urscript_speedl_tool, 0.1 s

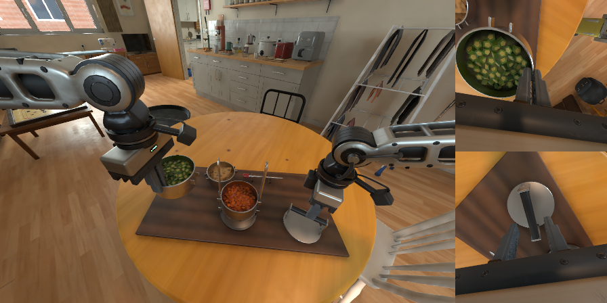R 232 380 224, 0 100 0, -51 0 -86, 41. L -149 265 208, 0 100 0, -27 0 -96, 4. Base. Camera 496, 0 63 77, 100 0 0

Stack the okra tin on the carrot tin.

speedl(in_tool([0.000, 0.000, 0.000, 0.00, 0.00, 0.00]), a=5) # right
rq_move(160) # right
speedl(in_tool([0.089, -0.027, -0.212, -0.02, 0.04, -0.16]), a=5) # left
rq_move(255) # left
set_base([0.000, 0.000, 0.00])
